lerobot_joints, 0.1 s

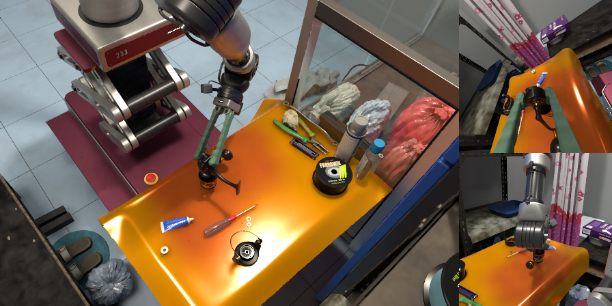R joints 2 78 34 120 72 -94 34, 466 -15 124, 39 -75 -53, -89 -16 -43, 41. Torso joints 29. Camera 898 -342 909, -42 40 -82, 64 77 4
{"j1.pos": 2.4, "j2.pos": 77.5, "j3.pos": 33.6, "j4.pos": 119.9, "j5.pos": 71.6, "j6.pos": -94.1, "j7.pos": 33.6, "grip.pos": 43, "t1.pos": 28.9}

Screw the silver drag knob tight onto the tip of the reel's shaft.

{"j1.pos": 2.1, "j2.pos": 76.3, "j3.pos": 29.8, "j4.pos": 128.2, "j5.pos": 60.1, "j6.pos": -94.7, "j7.pos": 33.6, "grip.pos": 33, "t1.pos": 24.2}
